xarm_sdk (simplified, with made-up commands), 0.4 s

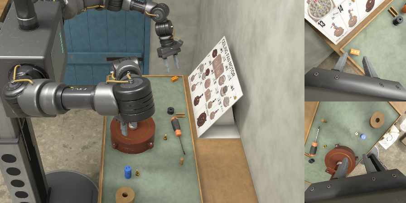R 392 -164 227, 1 1 -100, -66 -76 -1, 44. L 606 386 78, 24 -37 -90, -83 -55 0, 46. Base. Camera 405 -1148 1294, 5 73 -69, 100 -4 4
right.set_servo_cartesian([392.4, -163.6, 226.8, -179.4, 0.0, -41.0])
right.set_gripper_position(339)
left.set_servo_cartesian([606.4, 386.5, 77.7, 179.7, -26.2, -56.4])
left.set_gripper_position(357)
base.move(0.0, 0.0, 0.0)

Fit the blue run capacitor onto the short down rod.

right.set_servo_cartesian([387.0, -222.1, 135.5, -179.7, -0.3, -64.0])
left.set_servo_cartesian([606.3, 386.4, 78.0, 179.7, -26.2, -56.4])
